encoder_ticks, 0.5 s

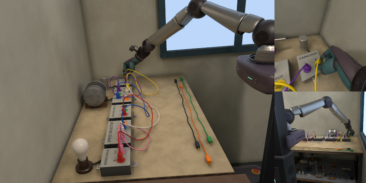R joints 50 74 16 53 15 18 -10, 654 -442 62, 26 27 -93, 69 -73 -2, 0, tips 18 37 123, 16 59 125, 7 45 63, -10 43 56, -22 42 51. Torso joints 716. Base. Camera 600 985 580, 0 -92 -40, -100 3 -8
2621,2889,2229,2646,2224,2255,1938,0,18,37,123,16,59,125,7,45,63,-10,43,56,-22,42,51,716,0,0,2048

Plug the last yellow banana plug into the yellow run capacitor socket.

2613,2888,2219,2640,2223,2269,1948,0,19,36,123,16,57,125,7,45,63,-10,42,56,-21,41,52,716,0,0,2048
